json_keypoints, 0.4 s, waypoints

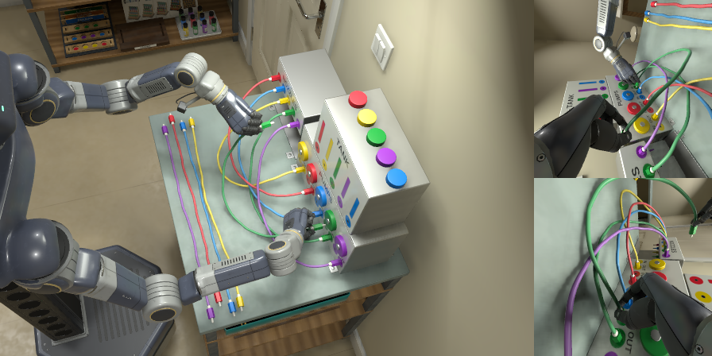R 696 -160 905, 71 -1 -70, 1 100 0, 0, tips 15 37 125, 16 57 126, 7 45 64, -10 42 57, -21 41 52. L 616 100 1071, 74 3 -67, -5 100 0, 0, tips 15 -37 125, 16 -56 126, 7 -45 64, -10 -43 57, -22 -42 52. Base. Camera 331 -653 2194, 20 46 -87, 95 -30 6
{"right": {"points": [611.2, -159.6, 989.0, 696.3, -170.3, 904.5, 696.6, -150.3, 904.6], "thumb": [15.2, 37.1, 124.8], "index": [16.1, 57.0, 125.8], "middle": [6.7, 45.1, 63.8], "ring": [-9.8, 42.3, 57.0], "little": [-21.5, 41.2, 51.7]}, "left": {"points": [526.4, 95.7, 1151.4, 615.1, 109.8, 1071.2, 616.0, 89.8, 1071.1], "thumb": [15.4, -36.7, 124.7], "index": [16.4, -56.4, 125.9], "middle": [6.6, -44.9, 64.1], "ring": [-10.1, -42.7, 57.2], "little": [-22.1, -41.6, 51.9]}, "base": [0.0, 0.0, 0.000]}

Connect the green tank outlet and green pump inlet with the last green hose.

{"right": {"points": [619.8, -160.2, 990.1, 705.0, -170.9, 905.6, 705.2, -150.9, 905.7], "thumb": [15.9, 48.2, 120.8], "index": [17.2, 46.0, 121.8], "middle": [6.7, 45.1, 63.9], "ring": [-9.9, 42.4, 56.9], "little": [-21.1, 41.2, 51.7]}, "left": {"points": [525.6, 95.7, 1151.7, 614.4, 110.0, 1071.6, 615.4, 89.9, 1071.6], "thumb": [15.8, -46.3, 121.7], "index": [17.9, -47.4, 122.9], "middle": [6.6, -44.9, 63.9], "ring": [-10.2, -42.7, 57.1], "little": [-21.3, -40.8, 52.0]}, "base": [-0.1, 0.0, 0.000]}
